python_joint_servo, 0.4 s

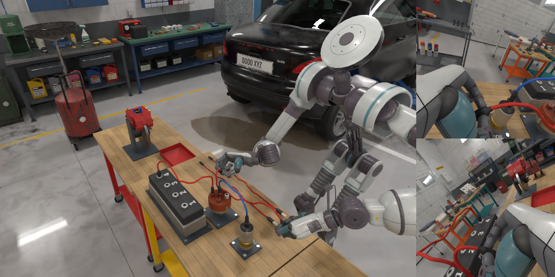R joints 47 16 -44 122 -38 -93 129, 717 -52 203, 88 26 -41, 29 -96 3, 0, tips 23 44 132, 27 71 134, 9 56 78. L joints 58 85 -52 122 61 -21 81, 637 307 187, 17 -72 -67, -97 -25 2, 3, tips 23 -42 132, 27 -73 134, 9 -56 78. Torso joints 469. Base. Camera 1147 843 1009, -33 -78 -52, -91 41 -4
right.servo_j([0.815, 0.284, -0.771, 2.131, -0.662, -1.628, 2.260])
right.gripper.move(0.000)
right.move_thumb(0.023, 0.044, 0.132)
right.move_index(0.027, 0.071, 0.134)
right.move_middle(0.009, 0.056, 0.078)
left.servo_j([1.017, 1.481, -0.910, 2.136, 1.066, -0.374, 1.412])
left.gripper.move(0.003)
left.move_thumb(0.023, -0.042, 0.132)
left.move_index(0.027, -0.073, 0.134)
left.move_middle(0.009, -0.056, 0.078)
torso.move(0.469)
base.move(0.000, 0.000, 0.000)

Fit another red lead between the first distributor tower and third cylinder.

right.servo_j([0.827, 0.138, -0.867, 1.957, -1.013, -1.691, 2.492])
right.move_thumb(0.029, 0.067, 0.119)
right.move_index(0.032, 0.048, 0.119)
right.move_middle(0.009, 0.056, 0.079)
left.servo_j([0.991, 1.536, -0.917, 2.135, 1.112, -0.206, 1.460])
left.gripper.move(0.000)
left.move_thumb(0.029, -0.065, 0.120)
left.move_index(0.032, -0.051, 0.121)
left.move_middle(0.009, -0.055, 0.079)
